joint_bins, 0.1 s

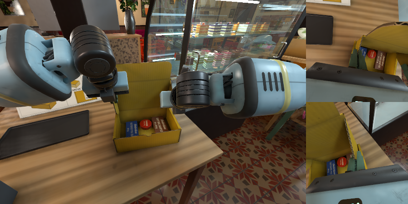R joints 142 33 -99 113 55 -77 86, 618 -112 139, 74 1 -67, 0 -100 -1, 2. L joints 137 25 -81 100 70 -97 79, 602 99 181, 53 7 -84, 14 -99 0, 2. Torso joints 267. Base. Camera 244 -7 406, 82 -7 -56, -9 -100 0

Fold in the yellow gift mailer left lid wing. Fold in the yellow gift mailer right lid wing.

121 129 120 137 98 126 144 7 124 131 121 144 108 131 142 7 131 128 128 128
